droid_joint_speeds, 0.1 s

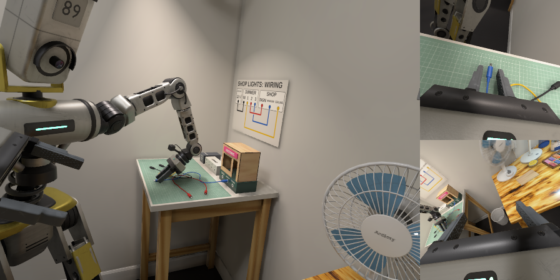R joints 28 36 5 144 -102 88 27, 370 -135 1090, 55 72 -43, 64 -69 -32, 110. L joints 151 59 129 97 158 -68 -3, 87 475 836, -49 -55 -68, -74 67 0, 31. Torso joints 373. Base. Camera 704 -347 1256, -41 88 -21, 89 44 9

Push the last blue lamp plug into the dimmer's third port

[0.01, 0.00, -0.01, 0.00, 0.00, 0.00, 0.01, 0.00, 0.00, 0.00, 0.00, -0.01, 0.00, 0.00, 0.00, 1.00, 0.000, 0.000, 0.000, 0.00]
